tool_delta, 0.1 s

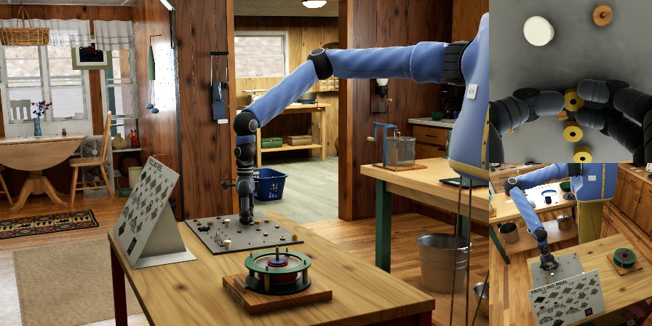R -9 542 1910, -1 100 -5, 4 5 100, 11, tips 0 -17 158, 15 16 160, -15 16 160. Base. Camera 1396, 0 17 99, 100 3 0

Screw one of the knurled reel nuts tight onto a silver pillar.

R500500497500500500489t500502499i500498499m500498499 B500500500
